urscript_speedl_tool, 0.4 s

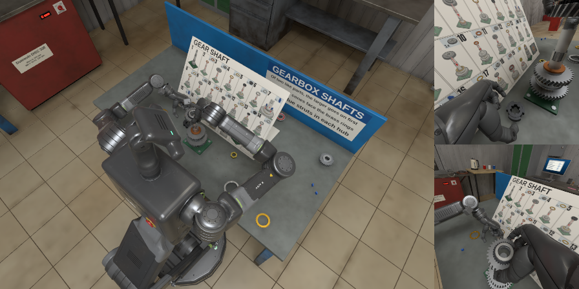R -107 904 683, -49 87 9, 18 0 98, 50, tips 14 4 125, 15 91 126, 6 45 63, -10 43 56, -22 42 51. L -178 1083 816, 11 86 -49, -98 0 -22, 44, tips 15 -7 120, 15 -87 121, 6 -43 74, -10 -40 66, -21 -39 59. Base. Camera 1924, -1 86 51, 100 1 0

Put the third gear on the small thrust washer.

speedl(in_tool([-0.022, -0.005, 0.038, 0.00, 0.00, 0.00]), a=5) # right
rq_move(164) # right
set_thumb([0.000, 0.000, 0.000]) # right
set_index([0.000, 0.000, 0.000]) # right
set_middle([0.000, 0.000, 0.000]) # right
set_ring([0.000, 0.000, 0.000]) # right
set_little([0.000, 0.000, 0.000]) # right
speedl(in_tool([0.000, 0.000, 0.000, 0.00, 0.00, 0.00]), a=5) # left
rq_move(139) # left
set_thumb([0.000, 0.000, 0.000]) # left
set_index([0.000, 0.000, 0.000]) # left
set_middle([0.000, 0.000, 0.000]) # left
set_ring([0.000, 0.000, 0.000]) # left
set_little([0.000, 0.000, 0.000]) # left
set_base([0.000, 0.000, 0.000])
